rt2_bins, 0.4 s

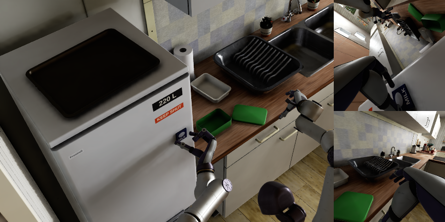R 666 -453 1063, 47 28 -84, 68 -72 15, 106, tips 17 -19 132, 29 121 134, 5 123 134, -18 122 131. L 497 83 1298, 91 33 25, -32 94 -9, 45, tips 19 21 133, 22 -46 130, 5 -36 98, -11 -30 88. Camera -399 378 2396, 68 -16 -72, -32 -94 -10

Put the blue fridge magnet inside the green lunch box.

0 128 128 128 128 128 128 0 128 128 128 128 128 128 128 128 128 128 128 128 133 130 128 128 128 128 144 128 128 128 128 128 128 128 128 128 128 128 128
